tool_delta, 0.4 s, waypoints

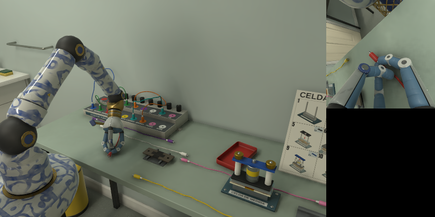R -243 613 933, -5 71 -70, 6 71 71, 9, tips 0 21 118, 8 -3 140, -8 -2 140. Base. Camera 626, -2 41 91, 100 5 0

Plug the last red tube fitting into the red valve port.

R500499498500500500502t500500502i484499491m516499490 B500500500
